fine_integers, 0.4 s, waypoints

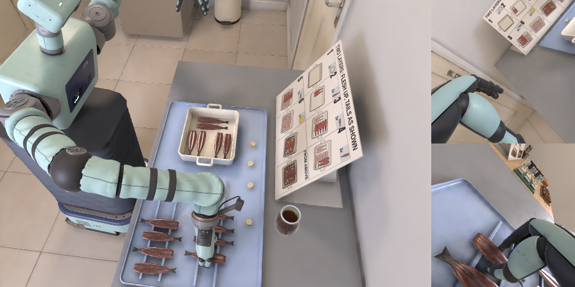R 656 -432 18, 1 0 -100, 5 -100 0, 12, tips 13 22 105, 13 57 105, 5 36 62. L 434 322 225, 0 0 -100, -100 0 0, 81, tips 13 10 103, 18 -89 104, 3 -90 105. Base. Camera 725 -654 827, -12 58 -81, 98 20 0
65564,-43248,1840,31376,745,108,1200,1268,2208,10451,1267,5711,10546,532,3625,6190,43400,32229,22490,22209,-22207,-29,8060,1277,1034,10331,1780,-8908,10424,343,-8957,10524,0,0,0

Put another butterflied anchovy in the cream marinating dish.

65521,-42986,4862,31375,887,97,0,1268,2608,10351,1267,5411,10446,536,3631,5848,43420,32230,22483,22207,-22205,-25,8060,1277,1034,10331,1780,-8908,10424,343,-8957,10524,1,20,-2
